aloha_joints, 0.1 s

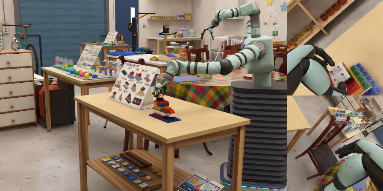R joints 28 147 2 126 137 -72 85, 372 -310 434, 0 0 -100, 91 -42 0, 81, tips 13 -10 103, 18 89 104, 3 90 105. L joints 51 61 -32 62 74 -78 78, 616 501 121, 3 -21 -98, -70 -70 13, 25, tips 14 -12 91, 14 -62 92, 5 -37 56. Torso joints 249. Base. Camera 290 2505 563, 20 -96 -21, -98 -21 0
[0.887, 1.071, -0.560, 1.076, 1.290, -1.360, 1.355, 0.31, 0.014, -0.012, 0.091, 0.014, -0.062, 0.092, 0.005, -0.037, 0.056, 0.496, 2.562, 0.040, 2.197, 2.384, -1.252, 1.490, 1.00, 0.013, -0.010, 0.103, 0.018, 0.089, 0.104, 0.003, 0.090, 0.105, 0.249, 0.000, 0.000, 0.000]

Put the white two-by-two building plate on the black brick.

[0.899, 1.083, -0.554, 1.090, 1.308, -1.392, 1.366, 0.41, 0.013, -0.009, 0.091, 0.012, -0.070, 0.092, 0.005, -0.037, 0.060, 0.496, 2.562, 0.039, 2.197, 2.384, -1.252, 1.490, 1.00, 0.013, -0.010, 0.103, 0.018, 0.089, 0.104, 0.003, 0.090, 0.105, 0.249, 0.000, 0.000, 0.000]
